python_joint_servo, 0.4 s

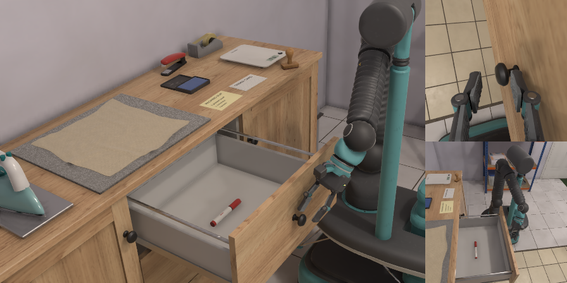R joints -106 -2 119 -39 44 45, 25 489 113, 31 51 -81, 95 -16 26, 36. Torso joints 135. Camera -500 1481 974, 56 -67 -49, -79 -61 -8
arm.servo_j([-1.852, -0.038, 2.071, -0.679, 0.770, 0.789])
arm.gripper.move(0.036)
torso.move(0.135)

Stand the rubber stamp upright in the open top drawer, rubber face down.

arm.servo_j([-1.783, -0.140, 1.931, -0.410, 0.784, 0.474])
